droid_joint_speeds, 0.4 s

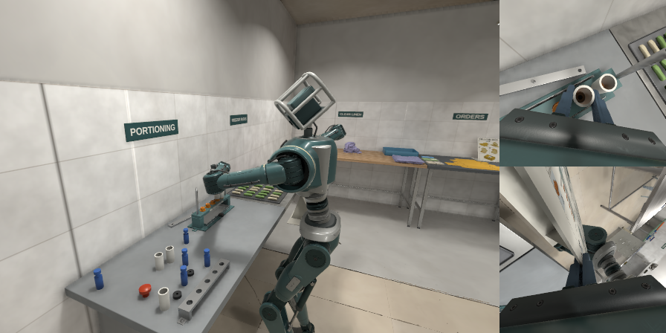R joints 58 121 -87 119 -51 92 -92, 108 -409 187, -40 61 -68, -87 -1 50, 2. L joints 76 13 -88 84 56 -58 -142, 555 -71 141, 44 -36 -82, -64 -77 0, 31. Torso joints 428. Base. Camera -145 1074 638, 38 -89 -25, -92 -39 1

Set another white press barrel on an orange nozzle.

[0.00, 0.00, 0.00, 0.00, 0.00, 0.00, 0.00, 1.00, -0.04, -0.01, -0.02, -0.02, -0.04, 0.04, 0.00, 0.76, 0.000, 0.000, 0.000, 0.000]
